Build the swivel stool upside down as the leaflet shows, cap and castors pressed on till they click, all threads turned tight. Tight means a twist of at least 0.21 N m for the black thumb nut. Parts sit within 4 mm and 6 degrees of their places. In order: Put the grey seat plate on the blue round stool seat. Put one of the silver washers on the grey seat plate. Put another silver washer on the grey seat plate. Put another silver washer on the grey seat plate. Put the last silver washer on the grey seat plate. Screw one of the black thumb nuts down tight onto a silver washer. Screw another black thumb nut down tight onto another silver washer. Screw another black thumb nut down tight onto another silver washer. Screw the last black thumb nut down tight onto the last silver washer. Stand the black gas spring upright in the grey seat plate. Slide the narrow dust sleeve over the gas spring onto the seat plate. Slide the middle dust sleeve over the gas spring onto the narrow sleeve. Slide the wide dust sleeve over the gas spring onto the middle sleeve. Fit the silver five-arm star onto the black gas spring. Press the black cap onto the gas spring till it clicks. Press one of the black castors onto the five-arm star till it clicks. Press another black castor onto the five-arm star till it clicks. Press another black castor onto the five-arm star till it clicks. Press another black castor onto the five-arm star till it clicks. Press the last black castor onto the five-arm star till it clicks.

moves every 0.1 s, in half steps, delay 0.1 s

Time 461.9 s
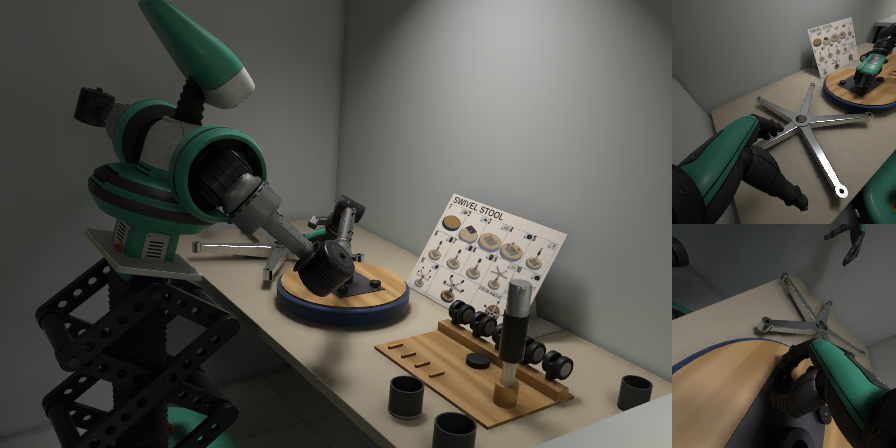C517 R495672704499600500434500575035t516524624i524573625m506574626r490540566l479539560e501635605 L409635794513588454403500474096t515512623i521394624m504394625r488393622l472396602e337576744

R506500532i499495500
R469500526i499494500m499500500
R456500506i500498500m500501500
R463498488i500501500
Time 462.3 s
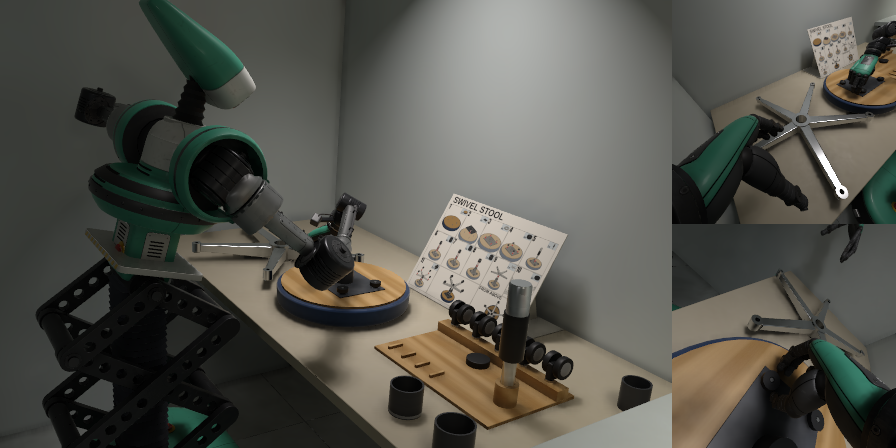C517 R494673710500600500435500576033t515522624i524570625m506570625r490540566l479539560e501634611 L410635794512588454403500474096t515512623i521394624m504394625r488393622l472396602e337576744

R467500478i500501500
R471500473t506505500
R492500466t506508500
R520498465t504509499
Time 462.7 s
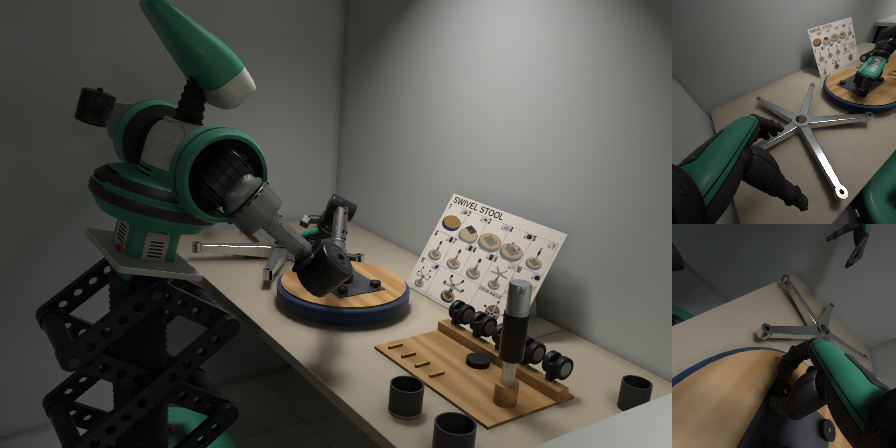C517 R488673705500600500435500576036t515520625i524571625m506571625r490540566l479539560e500636607 L410634794513588454403500474096t515512623i521394624m504394625r488393622l472396602e337576744

R535500486t500502500
R537500514t499499500
R536500534
R526500541m499494499
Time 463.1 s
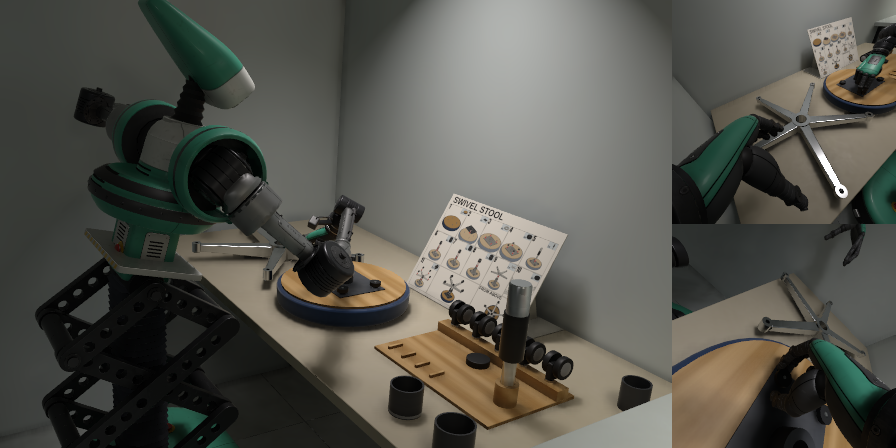C517 R494673704500600500434500575035t516524624i524573626m507574626r490540566l479539560e501635605 L409634794513588454403500474096t515512623i521394624m504394625r488393622l472396602e337576744

R516500529
Rm500499500
Rm500501500
hold
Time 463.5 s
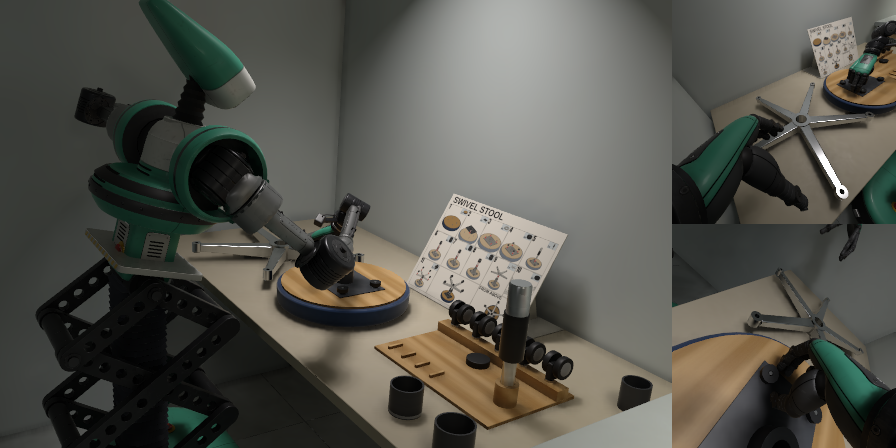C517 R497673709500600500435500576032t515523624i524571625m506570625r490540566l479539560e502633611 L410635794513588454403500474096t515512623i521394624m504394625r488393622l472396602e337576744

R500500500
hold
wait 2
R484498505
R468498510
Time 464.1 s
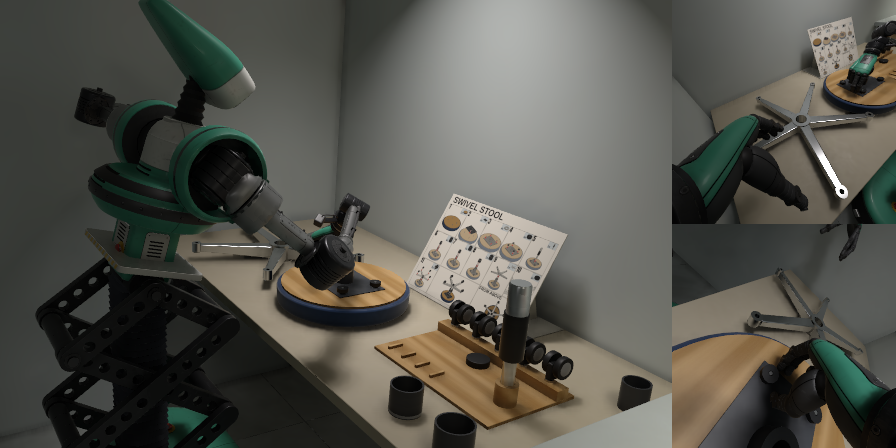C517 R497673709500600500435500576033t515523624i524571625m506571625r490540566l479539560e501633611 L410635794513588454403500474096t515512623i521394624m504394625r488393622l472396602e337576744

R464498500
R469498486
R469500478
R471500473t507506500
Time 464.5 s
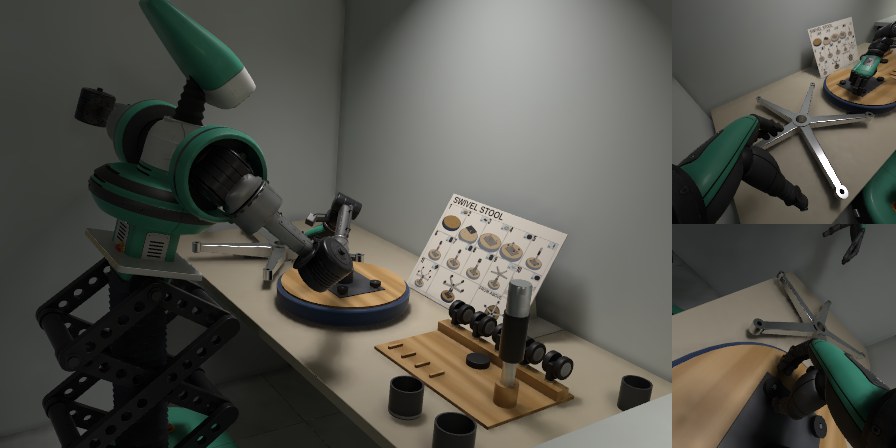C517 R492672709500600500435500576038t510518625i524571625m506571625r490540566l479539560e501635610 L410635795513588454403500474096t515512623i521394624m504394625r488393622l472396602e337576744

R492500466t507509499
R520500465500500500500t505510499
R537500486t501503500
R537498514t499499500
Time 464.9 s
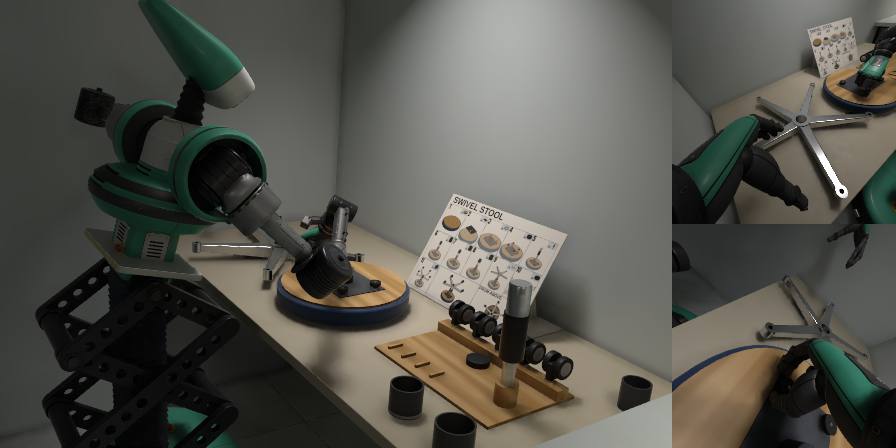C517 R490673703500600500435500576032t517524624i524571625m506571625r490540566l479539560e501636604 L409635794513588454403500474096t515512623i521394624m504394625r488393622l472396602e337576744

R534500534m500496499
R526500541t498498500m500494499
R518500529t499499500m500498500
hold
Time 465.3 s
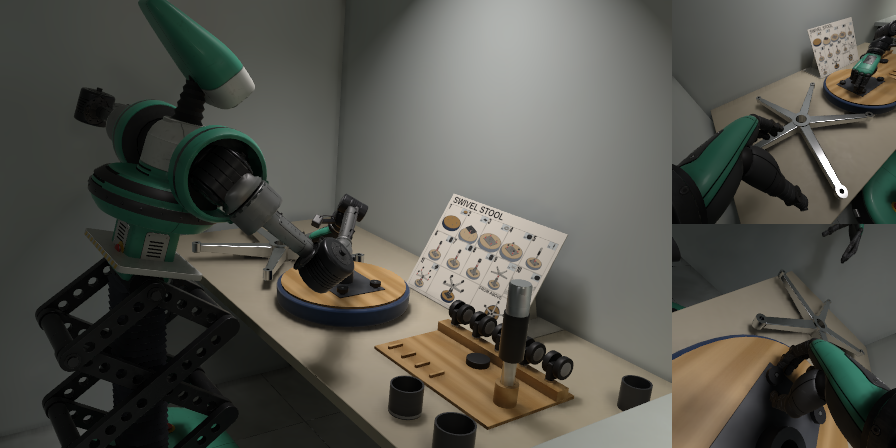C517 R497673708500600500434500575033t516524624i524572626m507571625r490540566l479539560e501634610 L409635794513588454403500474096t515512623i521394624m504394625r488393622l472396602e337576744

hold
hold
hold
hold
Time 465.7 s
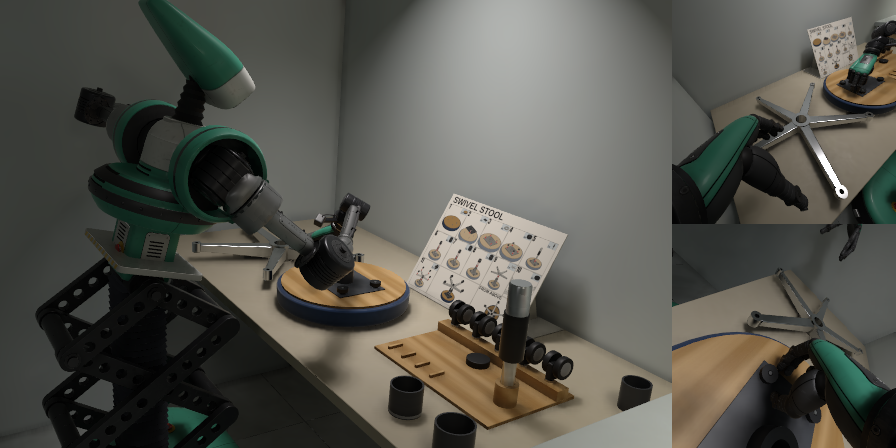C517 R497673709500600500434500576033t515523624i524571625m506570625r490540566l479539560e501633611 L410635794513588454403500474096t515512623i521394624m504394625r488393622l472396602e337576744

hold
R484500503
R470500504
R466500494
R471498483
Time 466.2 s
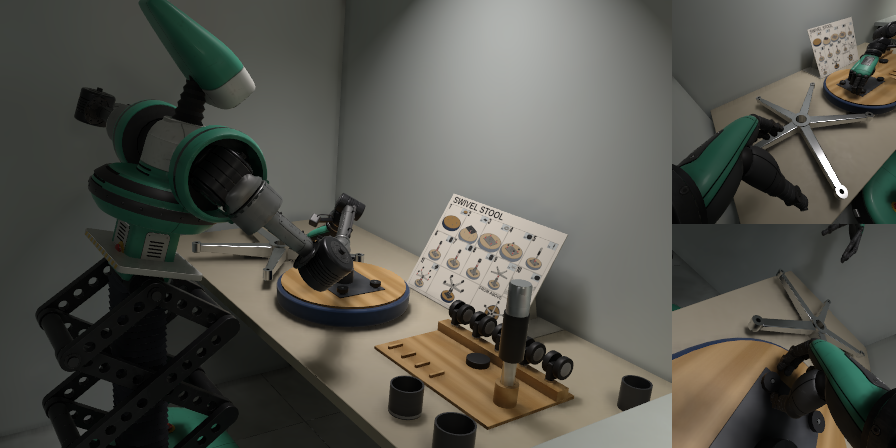C517 R494673710500600500435500576034t514522624i524571625m506570625r490540566l479539560e501634611 L410635794513588454403500474096t515512623i521394624m504394625r488393622l472396602e337576744

R471500475
R473500475t504505500
R491498472t505506500
R515498473
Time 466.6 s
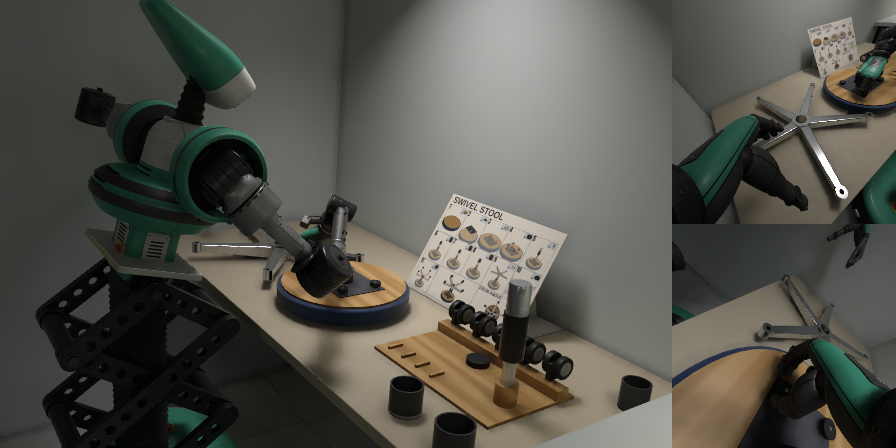C517 R489673705500600500434500576034t515522624i524571625m506570625r490540566l479539560e500636607 L410634794513588454403500474096t515512623i521394624m504394625r488393622l472396602e337576744

R532500492t500501500
R535500516t499499500
R531500528
R522500529
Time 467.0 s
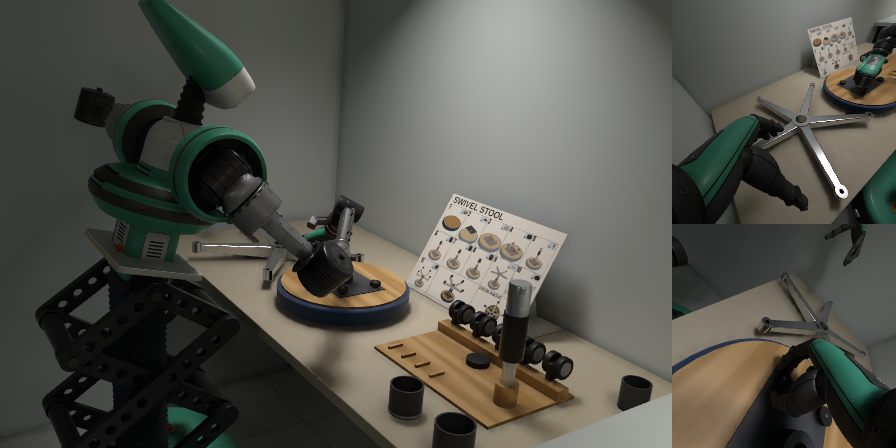C517 R494673705500600500434500575034t516523624i524572626m507573626r490540566l479539560e501635606 L409634794513588454403500474096t515512623i521394624m504394625r488393622l472396602e337576744

R503498514
R484498499
R482500491
R486500491
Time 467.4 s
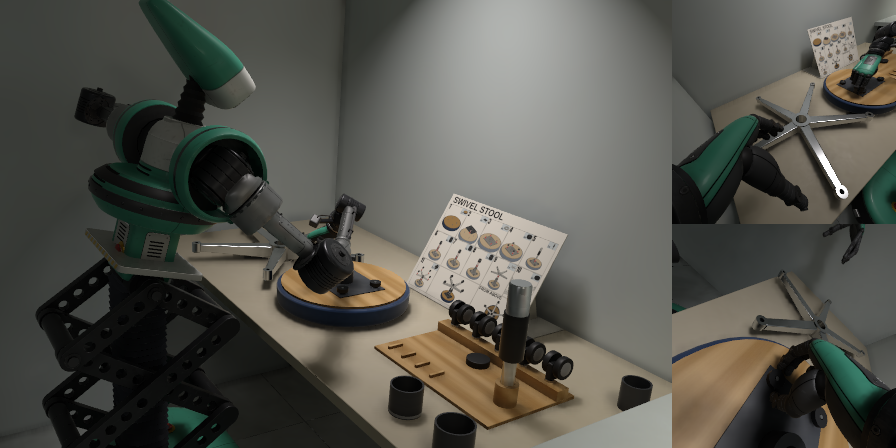C517 R494673707500600500434500576033t515523624i524571625m506570625r490540566l479539560e501635609 L410635794513588454403500474096t515512623i521394624m504394625r488393622l472396602e337576744

hold
hold
hold
Rt500505500i500495500m500495500
hold
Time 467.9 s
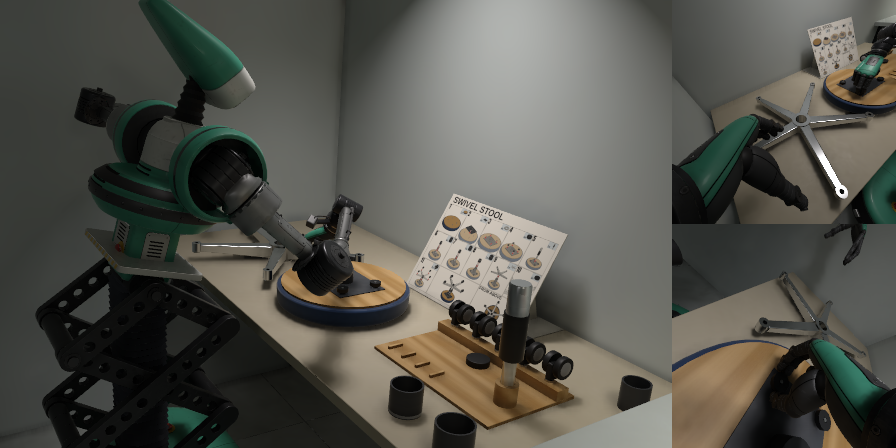C517 R493673706500600500435500576033t515523624i524571625m506570625r490540566l479539560e501635608 L410635794513588454403500474096t515512623i521394624m504394625r488393622l472396602e337576744

Rt500505500i500495500m500495500
Rt499500500i500495500m500495500
Ri500494500m500499500
Rt500507498i499497499m500497498
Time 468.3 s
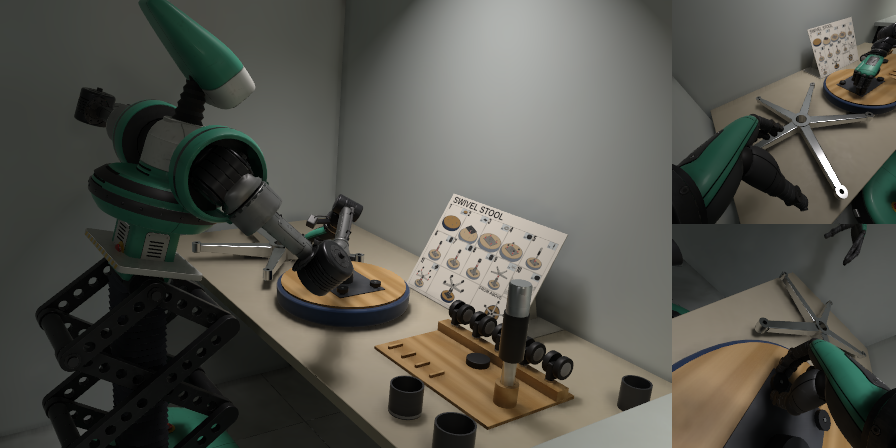C517 R493673706500600500435500576025t515525625i524565626m507565626r490540566l479539560e501635608 L410635794513588454403500474096t515512623i521394624m504394625r488393622l472396602e337576744

R500500498t502521494i499493497m499492496r500500498l500500498
Rt503531489i498488495m499487494r500500497l501500497
Rt502524492i498490497m499489496r500500497
Ri498490497m500489496r500500497l501501497
Rr500500497
